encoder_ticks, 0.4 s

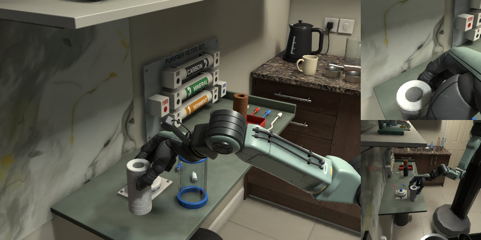R joints -13 17 102 -35 -78 94, 730 38 164, 62 19 -76, 30 -96 0, 48, tips 19 19 149, 30 86 150, 8 86 150, -13 51 68. Torso joints 759. Camera 511 745 646, 16 -89 -42, -98 -17 0
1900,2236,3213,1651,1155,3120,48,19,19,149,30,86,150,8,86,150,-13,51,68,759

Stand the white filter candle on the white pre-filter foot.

2010,2262,3239,1746,1162,2990,33,20,36,146,30,77,148,8,78,148,-13,51,68,759
